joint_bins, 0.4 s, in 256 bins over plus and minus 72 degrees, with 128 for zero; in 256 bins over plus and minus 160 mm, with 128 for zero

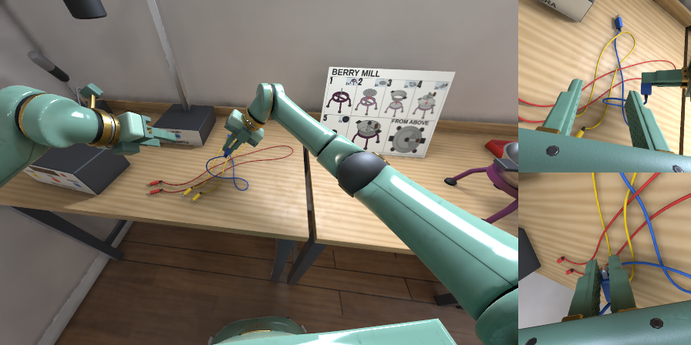R joints 75 3 -50 55 -132 93 19, 612 54 101, 4 62 -78, -14 -77 -62, 11. L joints 64 57 -44 119 -138 81 29, 551 213 194, 61 -39 -69, -16 -91 38, 46. Torso joints 306. Base. Head -5 48. Camera 157 -7 480, 67 -6 -74, -9 -100 0

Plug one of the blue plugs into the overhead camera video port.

118 122 140 134 129 112 145 1 116 113 132 122 123 112 144 107 128 128 128 128 128 128
